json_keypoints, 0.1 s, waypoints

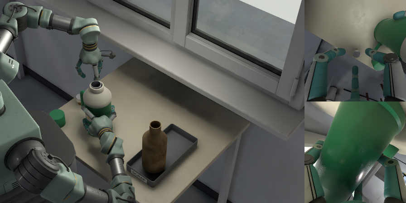R 445 176 96, 23 96 -18, -97 23 -1, 102, tips 0 -83 143, 30 37 148, -31 34 146. L 527 309 161, 0 0 -100, -19 -98 0, 57, tips 0 37 147, 31 -18 147, -32 -18 147. Base. Camera -228 -1083 1509, 44 57 -69, 80 -59 3
{"right": {"points": [417.4, 61.1, 116.8, 504.1, 162.0, 96.0, 385.3, 190.0, 95.1], "thumb": [0.0, -83.3, 142.8], "index": [30.3, 36.7, 147.8], "middle": [-31.1, 34.2, 146.5]}, "left": {"points": [527.5, 309.5, 281.2, 520.1, 271.3, 161.3, 534.6, 347.0, 161.1], "thumb": [0.0, 36.9, 147.1], "index": [31.5, -18.1, 146.8], "middle": [-31.5, -18.4, 146.6]}, "base": [0.0, 0.0, 0.000]}

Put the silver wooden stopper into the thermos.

{"right": {"points": [417.4, 59.8, 113.1, 495.7, 163.2, 92.0, 391.5, 186.9, 92.1], "thumb": [-3.0, -29.1, 146.8], "index": [29.1, -8.5, 141.7], "middle": [-10.3, -11.9, 131.5]}, "left": {"points": [484.7, 341.2, 210.2, 487.5, 302.4, 90.3, 481.6, 378.9, 90.0], "thumb": [0.0, 37.1, 146.5], "index": [30.8, -17.6, 146.6], "middle": [-30.9, -18.2, 146.4]}, "base": [-0.1, 0.0, 0.000]}
